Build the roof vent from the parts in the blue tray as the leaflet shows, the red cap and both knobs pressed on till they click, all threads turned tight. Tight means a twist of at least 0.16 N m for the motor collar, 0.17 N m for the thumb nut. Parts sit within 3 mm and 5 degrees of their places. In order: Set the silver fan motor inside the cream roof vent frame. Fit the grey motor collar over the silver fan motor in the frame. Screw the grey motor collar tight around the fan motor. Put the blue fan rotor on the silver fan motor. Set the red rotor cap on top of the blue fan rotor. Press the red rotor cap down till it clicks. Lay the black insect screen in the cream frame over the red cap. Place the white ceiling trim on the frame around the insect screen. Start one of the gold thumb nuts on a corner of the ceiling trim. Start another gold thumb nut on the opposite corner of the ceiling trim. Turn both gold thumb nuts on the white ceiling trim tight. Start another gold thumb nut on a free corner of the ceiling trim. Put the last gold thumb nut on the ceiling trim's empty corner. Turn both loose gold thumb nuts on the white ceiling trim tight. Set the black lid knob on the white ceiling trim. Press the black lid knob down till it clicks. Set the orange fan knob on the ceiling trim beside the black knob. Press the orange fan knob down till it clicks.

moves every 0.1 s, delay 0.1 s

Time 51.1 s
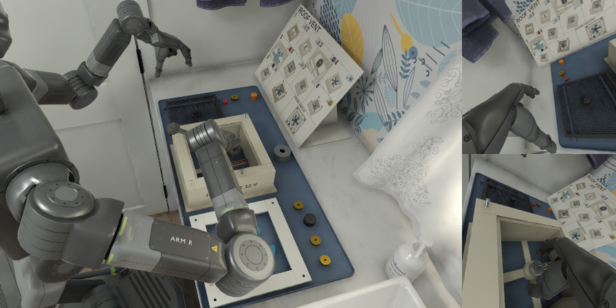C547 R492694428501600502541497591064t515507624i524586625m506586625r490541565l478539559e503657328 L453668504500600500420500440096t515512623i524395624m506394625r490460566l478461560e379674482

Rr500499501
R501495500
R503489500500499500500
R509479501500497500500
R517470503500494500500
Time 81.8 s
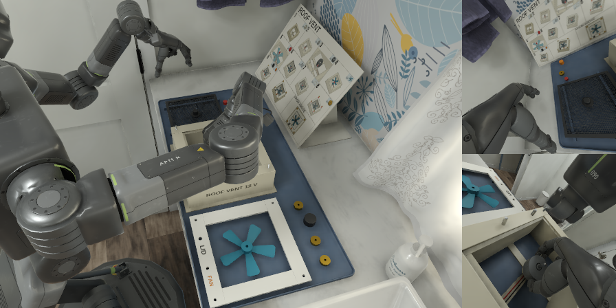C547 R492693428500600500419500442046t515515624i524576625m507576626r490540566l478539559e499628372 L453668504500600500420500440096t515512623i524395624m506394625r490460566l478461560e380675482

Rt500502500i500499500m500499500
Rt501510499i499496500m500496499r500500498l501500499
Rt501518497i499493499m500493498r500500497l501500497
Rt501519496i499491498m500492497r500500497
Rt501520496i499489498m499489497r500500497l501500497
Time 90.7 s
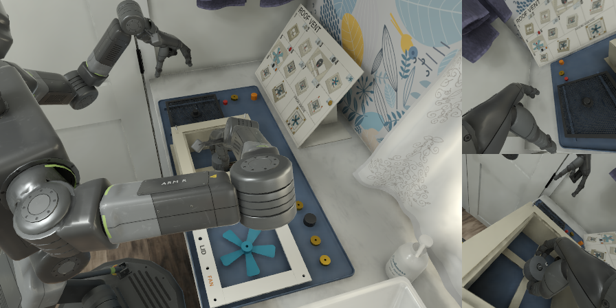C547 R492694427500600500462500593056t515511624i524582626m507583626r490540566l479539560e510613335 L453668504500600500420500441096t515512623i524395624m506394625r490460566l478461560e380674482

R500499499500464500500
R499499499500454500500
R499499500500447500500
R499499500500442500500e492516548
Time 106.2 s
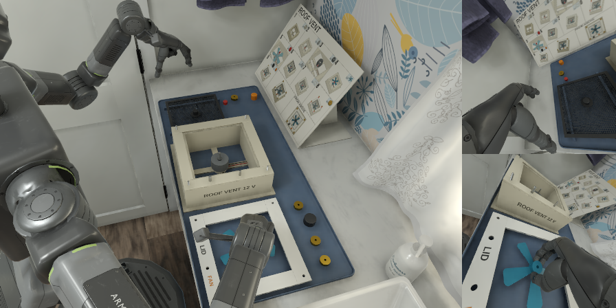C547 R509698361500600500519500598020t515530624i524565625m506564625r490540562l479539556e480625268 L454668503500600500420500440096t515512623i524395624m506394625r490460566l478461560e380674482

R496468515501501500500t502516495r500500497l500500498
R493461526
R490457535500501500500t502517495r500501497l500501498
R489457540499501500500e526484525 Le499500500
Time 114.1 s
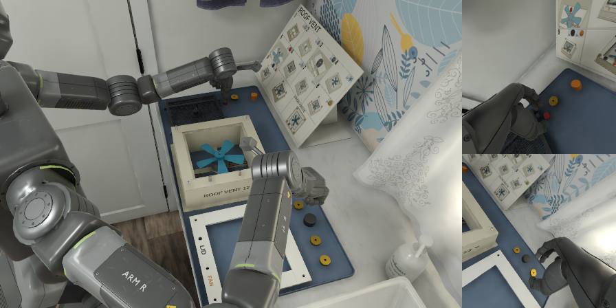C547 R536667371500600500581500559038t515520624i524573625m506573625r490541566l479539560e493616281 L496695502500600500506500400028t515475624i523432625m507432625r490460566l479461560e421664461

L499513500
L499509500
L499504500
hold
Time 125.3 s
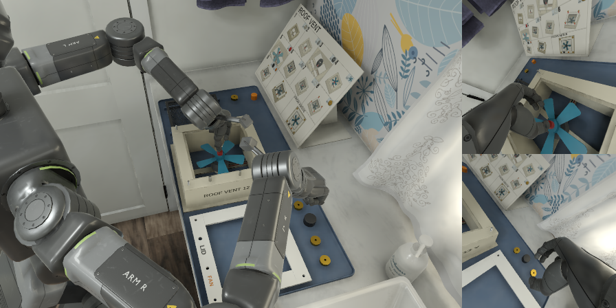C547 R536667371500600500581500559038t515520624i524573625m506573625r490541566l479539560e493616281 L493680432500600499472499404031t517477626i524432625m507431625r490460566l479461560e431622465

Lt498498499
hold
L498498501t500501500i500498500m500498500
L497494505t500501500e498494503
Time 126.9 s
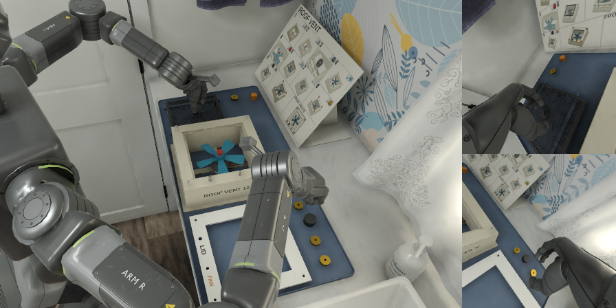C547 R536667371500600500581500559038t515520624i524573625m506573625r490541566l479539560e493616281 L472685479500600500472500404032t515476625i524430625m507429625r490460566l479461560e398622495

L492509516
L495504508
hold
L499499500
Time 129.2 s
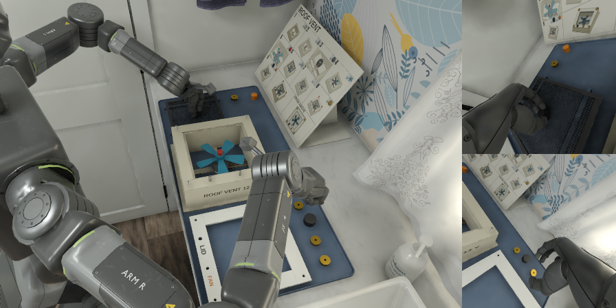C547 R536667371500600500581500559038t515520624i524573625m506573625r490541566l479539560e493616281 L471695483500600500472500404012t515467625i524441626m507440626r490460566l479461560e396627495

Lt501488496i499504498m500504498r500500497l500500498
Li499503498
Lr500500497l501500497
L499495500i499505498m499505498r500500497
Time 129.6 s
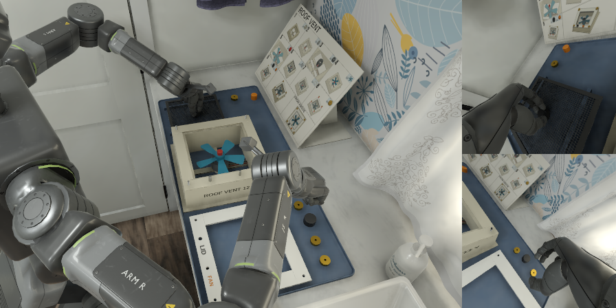C547 R536667371500600500581500559038t515520624i524573625m506573625r490541566l479539560e493616281 L471695483500600500472500404010t515465624i524441625m507440625r490460563l479461558e396627495

L499486500l501499498e499491501
L499475498r500500497l500500498e499485501
L500464495l500500498e499481501
L502458491500501500500t501489497r500499497l500500498e502480499
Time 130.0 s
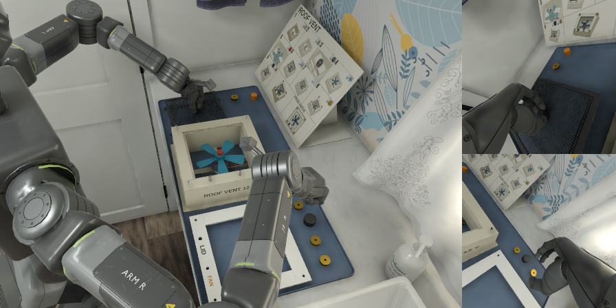C547 R536667371500600500581500559038t515520624i524573625m506573625r490541566l479539560e493616281 L471689483500600500472500404010t515465624i524441625m506440625r490460560l479460555e396622496

L503456488l500499498e505479497
L505459482r500499498l500499498e511480494
L507467475t501488496i499506498m500506497r500499498l500499498e516482490
L511478467t501487496i499507498m500507497
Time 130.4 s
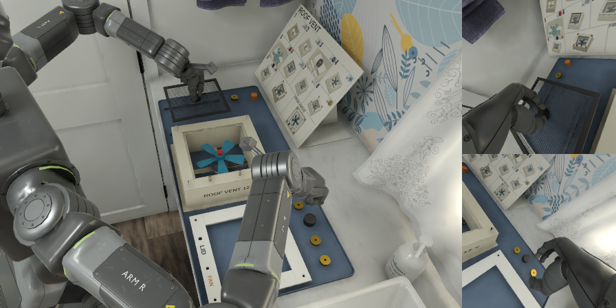C547 R536667371500600500581500559038t515520624i524573625m506573625r490541566l479539560e493616281 L473672477500600500471500404010t515465624i524441625m506440625r490459558l478459552e400614493

L513490462r500499499l500499499
L514497458r499499499
L513500458i498506498e530498478
L513500457500501500500e530489474
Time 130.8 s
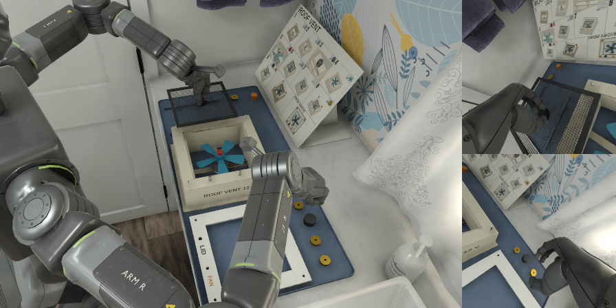C547 R536667371500600500581500559038t515520624i524573625m506573625r490541566l479539560e493616281 L479668461500600500471500404009t515465624i524441625m506440625r490458556l478458551e412613485

L513500458e529489472
L513500458e528494471
L513501458e528500469
L514500459
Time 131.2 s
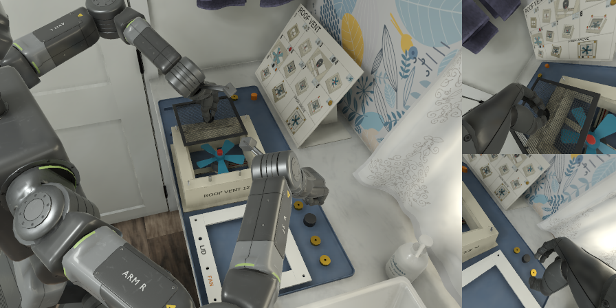C547 R536667371500600500581500559038t515520624i524573625m506573625r490541566l479539560e493616281 L485669443500600500470500405009t515465624i524441625m506440625r490458556l478458551e424610473

L513502462
L510502469499501499500e518510476
L506502477
L503501487
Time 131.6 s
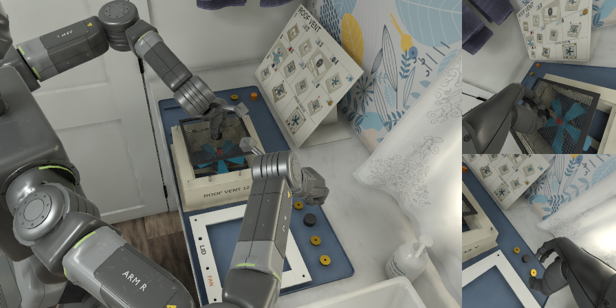C547 R536667371500600500581500559038t515520624i524573625m506573625r490541566l479539560e493616281 L491670428500600500470500405009t515465624i524441625m506440625r490458556l478458551e432613463

L500500495
hold
hold
hold
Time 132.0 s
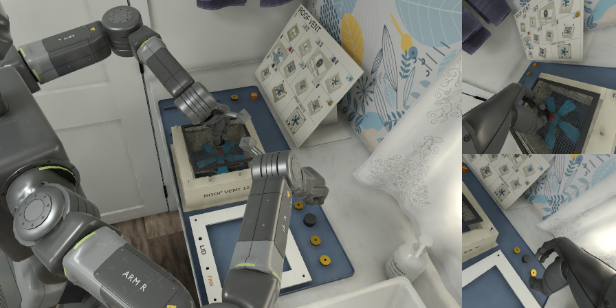C547 R536667371500600500581500559038t515520624i524573625m506573625r490541566l479539560e493616281 L491671426500600500469500405009t515465624i524441625m506440625r490458556l478458551e432613462

L499505500501501500500
L500512500502502500500
L500515500
L499512500501502500500
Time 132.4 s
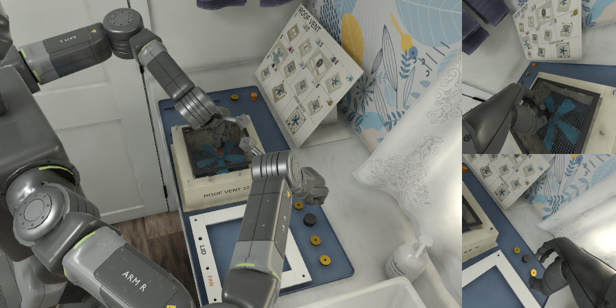C547 R536667371500600500581500559038t515520624i524573625m506573625r490541566l479539560e493616281 L492675426500600501468501405009t515465624i524441625m506440625r490458556l478458551e433616462

L499510500
L498507500e502510498
L498504500e502509498
hold
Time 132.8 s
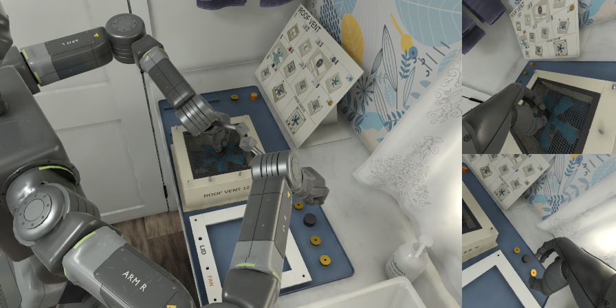C547 R536667371500600500581500559038t515520624i524573625m506573625r490541566l479539560e493616281 L492678426500600502467502406009t515465624i524441625m506440625r490458556l478458551e433619462

hold
hold
hold
R498505499500503500500t500495500i500505500m500505500 L499499501t501493498i499503499m500503499
R497514498500507499500 Lt500501500i500501500m500501500
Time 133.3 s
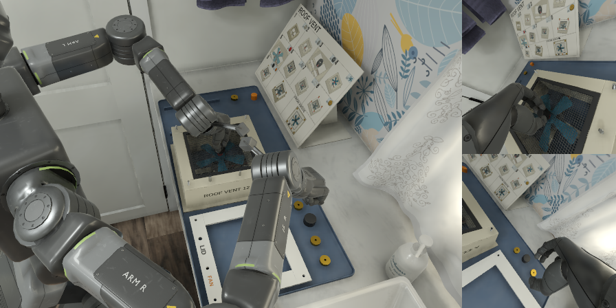C547 R536668371500600501582500558040t515519624i524575626m506574625r490541566l479539560e493616281 L492678426500600502466502406010t515465624i523441625m506440625r490458556l478458551e433619462

R495525495500512498500m500504500 Li500499500m500499500
R494533493501515497500 L499498500t500501500i500498500m500498500
R493536493501517496500 L498491500t500501500i500497500m500497500
R494536493501517496500 L499484503t500502500i500497500m500497500
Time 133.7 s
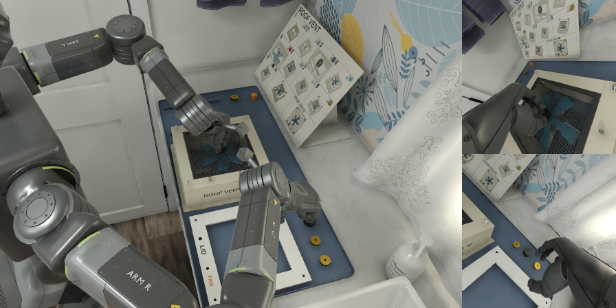C547 R534681368504600501591496540048t515516624i524578625m506578625r490541566l479539560e494619281 L492677426500600502467502406014t515467624i524439625m506438625r490458556l478458551e433619462

R495529495501514497500 L501481518t500508500i500493500m500493500r500500503l500501503
R496520497501510498500 L504483535t500507500m500495500r500501504
R497509499e504499504 L507487551r501503504l501502505
R498502500500502500500 L508492560r500501505l501501503
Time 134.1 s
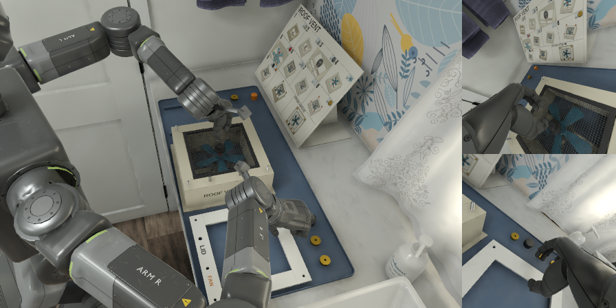C547 R533690367507600501596493526048t515516624i524578625m506578625r490541566l479539560e496621284 L494671438500600502466502406027t515474624i524432625m506432625r490459560l478460554e428615469

L509494566500499500500r500500504l500500503
L509495565r500500504l500500502e479497523
L509495565r500500502e481497520
L509495564499500499500r500500502l501500501e482497517
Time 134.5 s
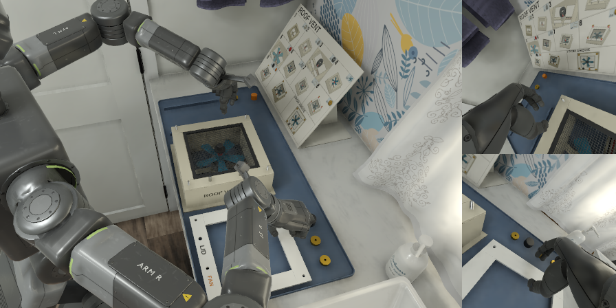C547 R533690367506600501596493526048t515516624i524578625m506578625r490541566l479539560e496620284 L498669465499600501467501406028t515475624i524432625m506432625r490460565l478460558e420614478

L509495565l501500501
L509495564
L508495560l500501501
L507496554
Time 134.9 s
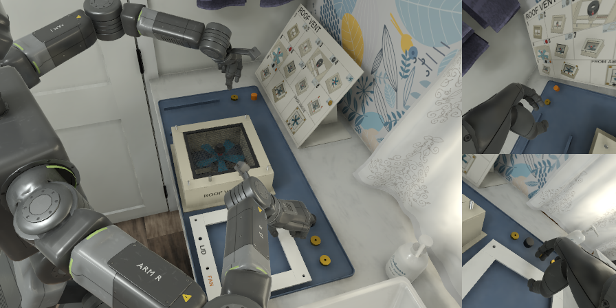C547 R533690367506600501596493526048t515516624i524578625m506578625r490541566l479539560e496620284 L502668491500600500467500406028t515475624i524432625m506432625r490460566l479460559e415615483

L505496542
L503497528
L501498513
hold
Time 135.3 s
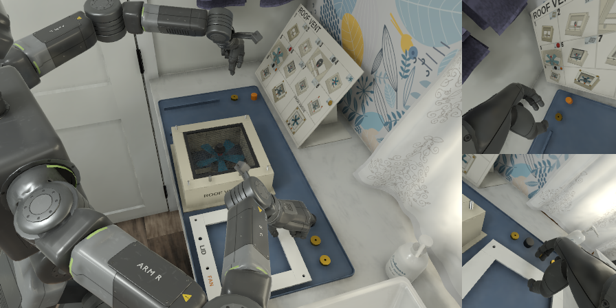C547 R533690367506600501596493526048t515516624i524578625m506578625r490541566l479539560e495621284 L504667504500600500467500406028t515475624i524432625m506432625r490460566l478461559e415616483

hold
hold
hold
R499504501
R499510501
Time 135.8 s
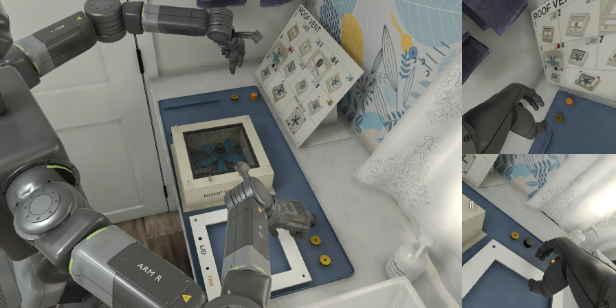C547 R533690367506600502596493526048t515516624i524578625m506578625r490541566l479539560e496621284 L504667504500600500467500406028t515475624i524432625m506432625r490460566l478461559e415616483

R499515501500501499500
R498516501
R498514500
R498509500
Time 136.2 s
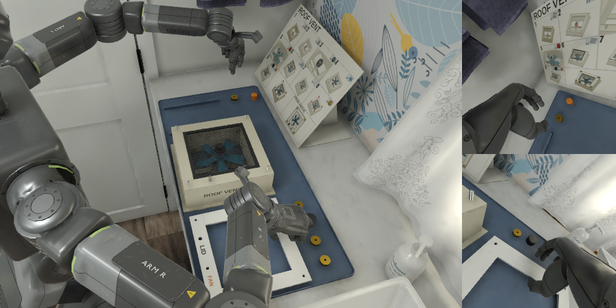C547 R533697367507600501597493525048t515516624i524578625m506578625r490541566l479539560e497622286 L504667504500600500467500406028t515475624i524432625m506432625r490460566l478461559e415616483

R499504500
hold
hold
hold
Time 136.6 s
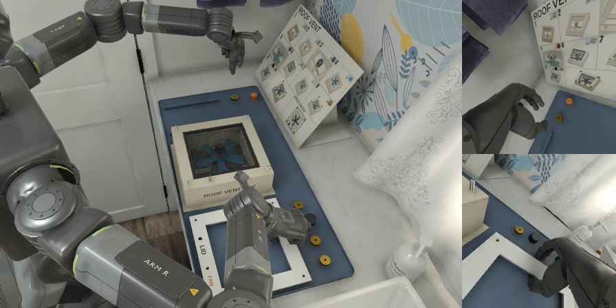C547 R533699367507600501597493525048t515516624i524578625m506578625r490541566l479539560e497623287 L504667504500600500467500406028t515475624i524432625m506432625r490460566l478461559e415616483

Rt500506500i500495500m500495500
hold
Rt500505500i500495500m500495500
Rt500504500i500495500m500495500
Rt500503500i500495500m500495500
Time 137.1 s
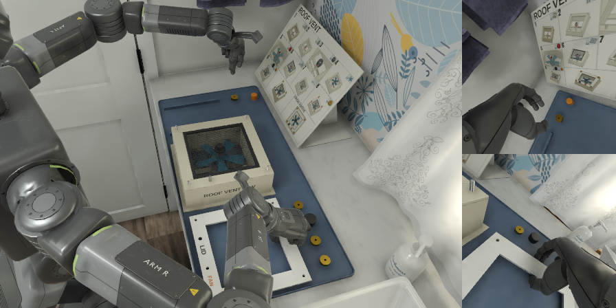C547 R533699367507600501597493525035t515522624i524572626m506572625r490541566l479539560e497623287 L504667504500600500467500406028t515475624i524432625m506432625r490460566l478461559e415616483

Rt500503500i500495500m500495500
Rt500504499i500497499m500498499
Rt501516496i499493498m500494497r500500497l500500498
Rt502527492i498488497m499489496
Rt503529490i498486496m499487495r500500497l501500497
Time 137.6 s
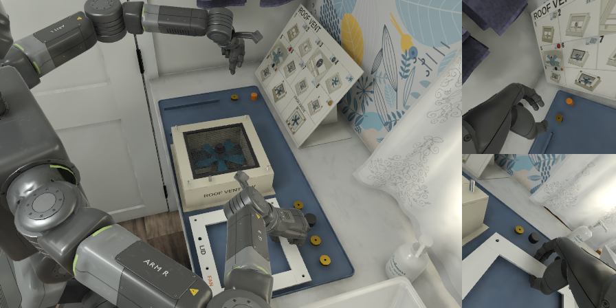C547 R533699367507600501597493525031t515524624i524569625m506569625r490541565l479539559e497623287 L504667504500600500467500406028t515475624i524432625m506432625r490460566l478461559e415616483

R499494500500500501500t503529491i499485496m499486495r500500497
R499486501500500502500m500485495r500500497l501501497
R499474503499499504500r500500497
R498463506498497505500t503529490m500486495r500500497l500500498
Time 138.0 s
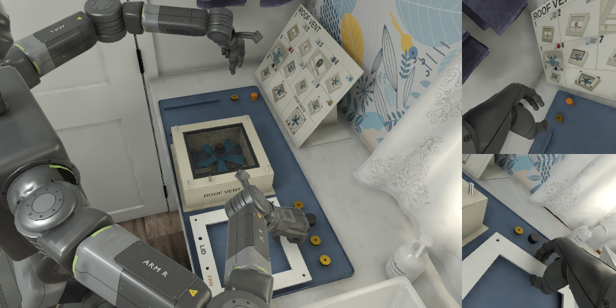C547 R533696367505600501597495525029t515524624i524568625m506568625r490540561l479540555e497622286 L504667504500600500467500406028t515475624i524432625m506432625r490460566l478461559e415616483

R497456509498496505500m499487495l500500498 L498499501
R495454512499495503500r500501497l500500498e500485502
R493456519500492501500
R490460528500488501500l500501499
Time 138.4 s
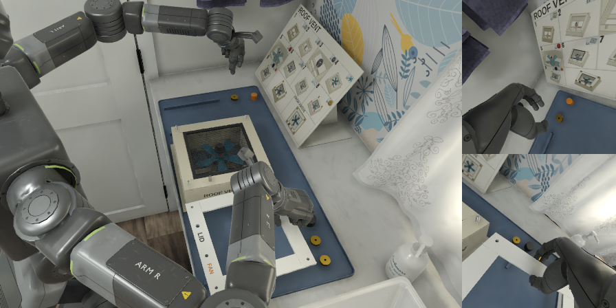C547 R532679371500600500595500531029t515524624i524568625m506568625r490541558l479540553e497616286 L504667504500600500467500406028t515475624i524432625m506432625r490460566l478461559e415616483

R486469540500483501500
R482483551499478500500t503530489m500488496r500501499l500501499
R477494558499475500500e518486539
R474499559500473501500e516487542
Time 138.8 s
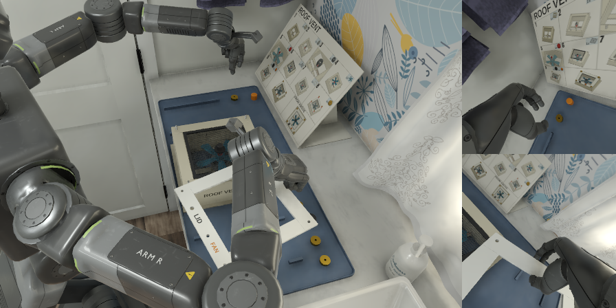C547 R526669388500600499584501555029t515524624i524568625m507568625r490542557l478541552e503611298 L504667504500600500467501406028t515475624i524432625m506432625r490460566l478461559e415616483

R472498559501473500500r499501499l500501499
R471499556500473500500
R469498554500473500500
R468498552500473501500e508498544
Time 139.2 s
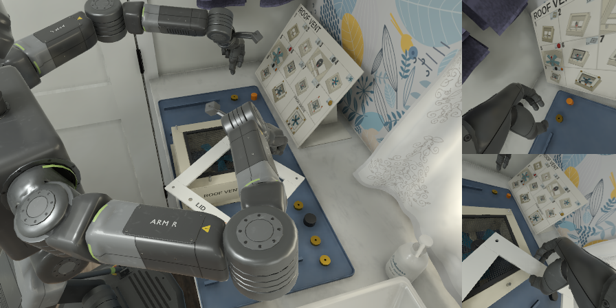C547 R515669412500600499557501582029t515524624i524568625m507568625r490543556l478542551e508608316 L504667504500600500467500406028t515475624i524432625m506432625r490460566l478461559e415616483

R466499551500473501500e505496545
R465499549500472500500
R465499546500473500500
R465498544501473500500
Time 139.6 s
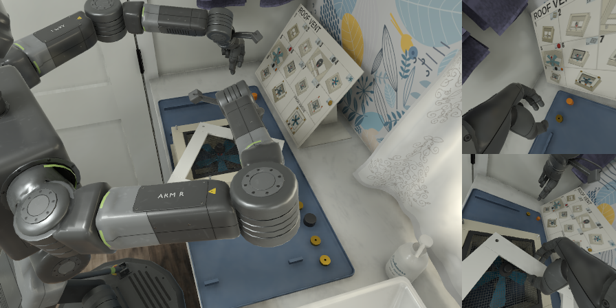C547 R502669432500600499521501598029t515524624i524568625m507568625r490543556l478542551e509608334 L504667504500600500467500406028t515475624i524432625m506432625r490460566l478461559e415616483

R466499540500474500500
R469500534500476500500e495507540
R474502527500480500500
R483505517500487500500
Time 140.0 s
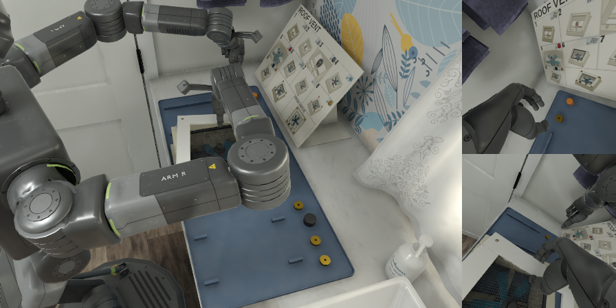C547 R489669448501600499486501599029t515524624i524568625m507568625r490543556l478542551e507611350 L504667504500600500467500406028t515475624i524432626m506432625r490460566l478461559e415616483

R491505508500493500500
R496502502500497500500
hold
hold
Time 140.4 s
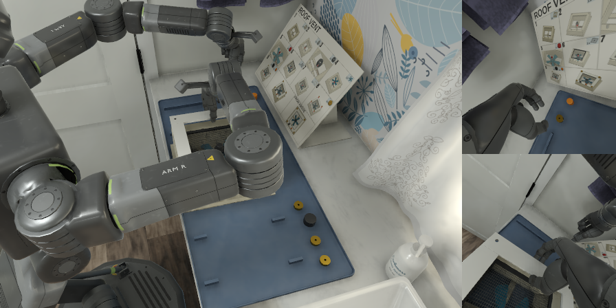C547 R485671452500600499476501597029t515524624i524568625m507568625r490543556l478542551e507613353 L504667504500600500467500406028t515475624i524432625m506432625r490460566l478461559e415616483

hold
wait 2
R500499498
R501499497
hold
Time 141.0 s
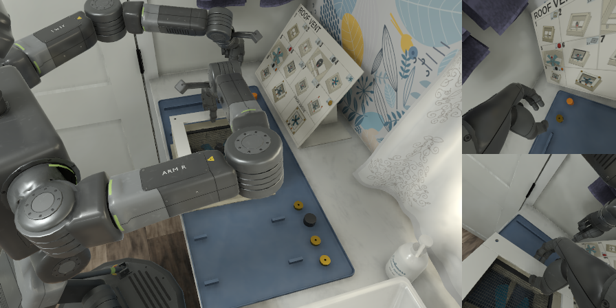C547 R486671452500600499477501597029t515524624i524568625m507568625r490543556l478542551e507613353 L504667505500600500467500406028t515475624i524432626m506432625r490460566l478461559e415616483

R499498499499500500500
hold
hold
R499500499
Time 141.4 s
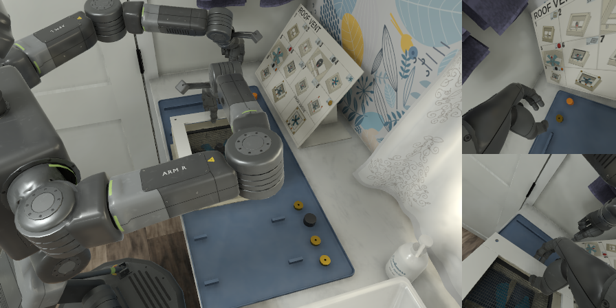C547 R486671452500600499477501597029t515524624i524568625m507568625r490543556l478542551e507613353 L504667504500600500467500406028t515475624i524432625m506432625r490460566l478461559e415616483

R499501499
R499504499500501499500
R499504500
R498504500
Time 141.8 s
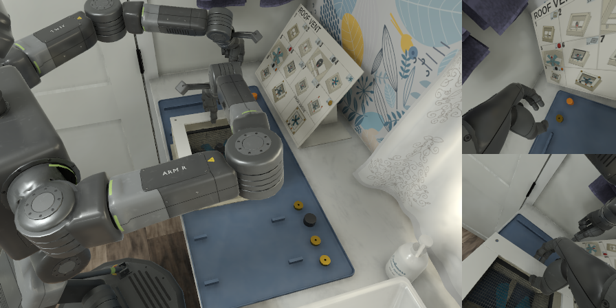C547 R486673452501600499477501597029t515524624i524568625m507568625r490543556l478542551e507614353 L504667504500600500467500406028t515475624i524432625m506432625r490460566l478461559e415616483

R498503500
hold
hold
hold
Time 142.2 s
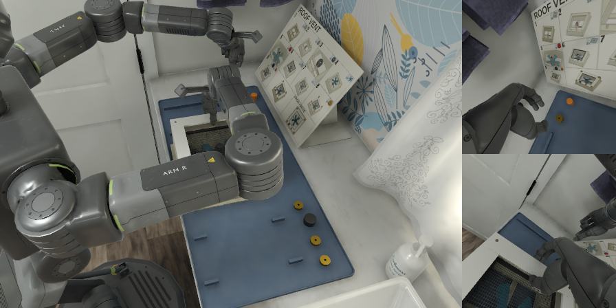C547 R485674452501600499477501597029t515524624i524568625m507568625r490543556l478542551e507615353 L504667504500600500467500406028t515475624i524432625m506432625r490460566l478461559e415616483

R500502499500500500500
R500506498
R500508498
R499506499500500500500
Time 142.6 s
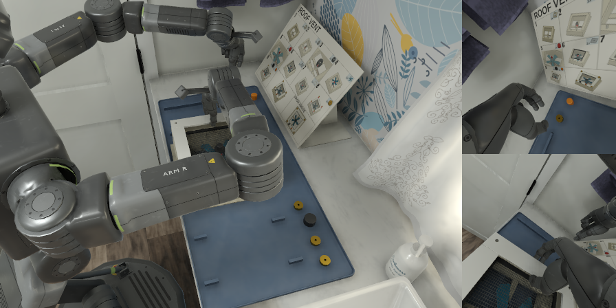C547 R486676452501600500477500597029t515524624i524568625m507568625r490543556l478542551e507616353 L504667504500600500467500406028t515475624i524432625m506432625r490460566l478461559e415616483

R499506499
R499505499t504530489i497486496
R499503499
hold
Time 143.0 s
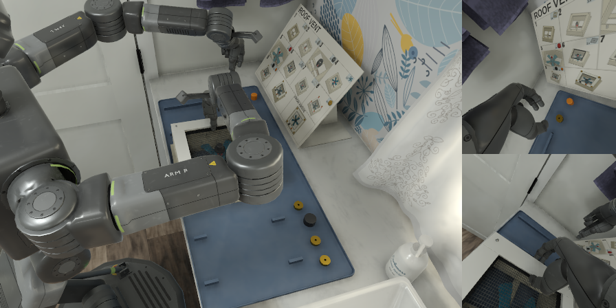C547 R486679452500600500477500597029t516524624i523568625m507568625r490543556l478542551e507618353 L504667504500600500467500406028t515475624i524432625m506432625r490460566l478461559e415616483

hold
Rt503523493i499489497m499491497 L499506500500501500500t500503500i500498500m501497500
Rt501508498i500496499m500497499 L499516501500504500500t500505500i500495500m501495500
Rt500499500i500501500m500501500 L499529504500507500500e497513504
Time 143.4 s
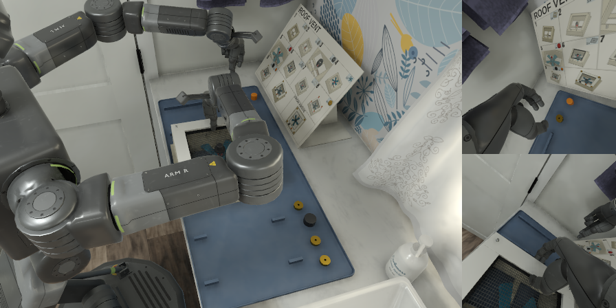C547 R486679452501600500477500597030t516524624i523568625m506568625r490543556l478542551e507618353 L504669505500600500466500406031t515476624i524431626m506430625r490460566l478461559e415618484

R500498499t500499500i500501500e499497501 L500537506500509500500m500498500e495518504
R500492499500501500500t500499500i500502500m500502500 L499542506500510500500e495522504
R501485497t500498500i500502500m500502500 L499541505500510500500e498521502
R508484485500505500500t500494500i500505500m500505500r500499501l500499501 L499534504500508500500
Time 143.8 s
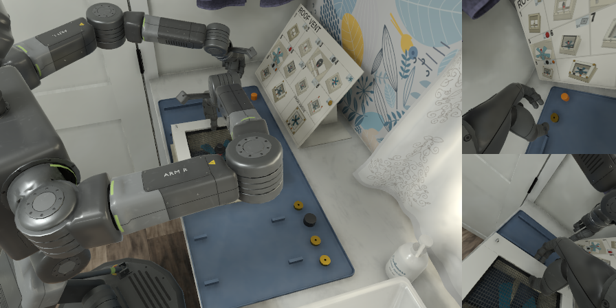C547 R486677452501600500478500598034t515522624i523571625m507571625r490543556l478542551e507615352 L504684507500600500454500411038t515479624i524427626m507427625r490460566l478461559e413625485

R517485472501509500500t500496500i500504500r501497503 L500522503500506499500
R526490458500513500500r500498506l501498505 L499510500
R531492451500516500500l501499504e504491450 L499502499500501500500
R533494447500517500500t500501500r500500503l501499506
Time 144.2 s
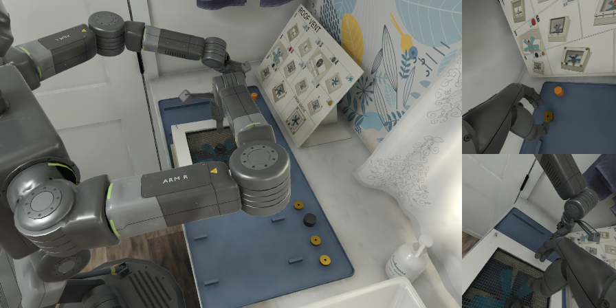C547 R494672440501600500492500600043t515518624i523575625m507575625r490540560l478540554e510612336 L504693508500600500448500414038t515479624i524427626m507427625r490460566l478461559e412629486

R533495447500518500500r500500502
R533495447500518500500r500500502l501499503
R533494448500518500500r500500502l500500502e491500449
R534494448499517500500r500500502l500500501e488499451
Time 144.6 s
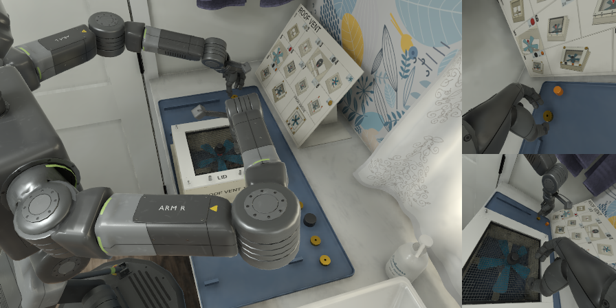C547 R508671418501600501517499598042t515518624i523575625m507575625r490540564l479539559e508612313 L504693508500600500448500415038t515479624i524427626m507427625r490460566l478461559e412629485

R534494448499517500500r500500502
R533495448499517501500
R532494449500517500500
R529495453500516500500
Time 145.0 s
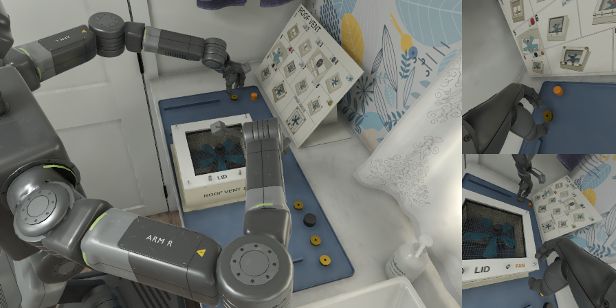C547 R523669397500600501541499591042t515518624i523575625m507575625r490540566l479539559e501614294 L504693508500600500448500415038t515479624i524427626m507427625r490460566l478461559e412629485

R526495459500514500500 L499499500
R520496469499511500500
R513497479499508500500
R506498490
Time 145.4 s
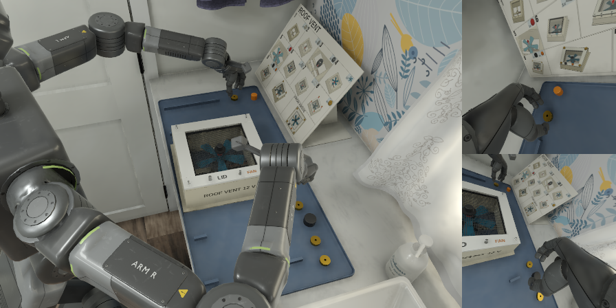C547 R533668381500600501557499582042t515518624i523575625m507575625r490540566l479539559e496616285 L504693508500600500448500415038t515479624i524427626m507427625r490460566l478461559e413629485

R501498497
hold
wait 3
R498498501
hold
